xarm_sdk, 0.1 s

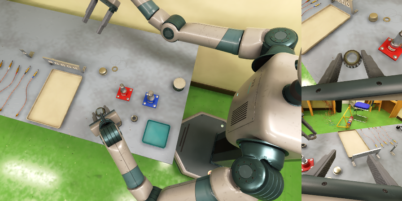R 866 -194 283, 32 79 -53, 93 -37 0, 91. L 707 157 102, 58 -41 -71, -57 -82 0, 55. Camera 370 320 1000, 12 -32 -94, -94 -34 0
right.set_servo_cartesian([865.9, -193.5, 282.6, -179.9, -58.0, 68.0])
right.set_gripper_position(604)
left.set_servo_cartesian([706.8, 157.1, 102.0, 180.0, -45.1, -35.0])
left.set_gripper_position(363)

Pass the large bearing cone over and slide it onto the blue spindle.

right.set_servo_cartesian([865.4, -193.2, 309.3, -179.9, -58.0, 68.0])
left.set_servo_cartesian([706.9, 157.0, 128.8, 180.0, -45.2, -35.0])
left.set_gripper_position(297)
